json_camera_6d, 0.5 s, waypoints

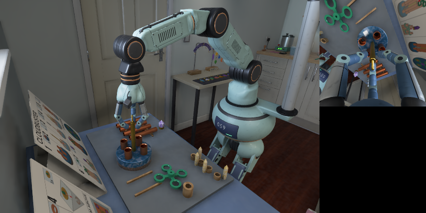R -94 58 674, -2 90 42, -88 -22 42, 27, tips 0 -21 147, 18 11 147, -19 11 147. Base. Camera 509, 1 -90 -43
{"arm": {"position": [-0.094, 0.058, 0.674], "rotation": [-0.476, 0.365, -0.800, -0.879, -0.219, 0.423], "gripper": 0.027, "thumb": [0.000, -0.021, 0.147], "index": [0.018, 0.011, 0.147], "middle": [-0.019, 0.011, 0.147]}, "base": [0.000, 0.000, 0.000]}

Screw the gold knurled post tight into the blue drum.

{"arm": {"position": [-0.094, 0.058, 0.674], "rotation": [0.572, 0.363, -0.736, -0.820, 0.230, -0.524], "gripper": 0.027, "thumb": [0.000, -0.021, 0.147], "index": [0.019, 0.011, 0.147], "middle": [-0.019, 0.011, 0.147]}, "base": [0.000, 0.000, 0.000]}
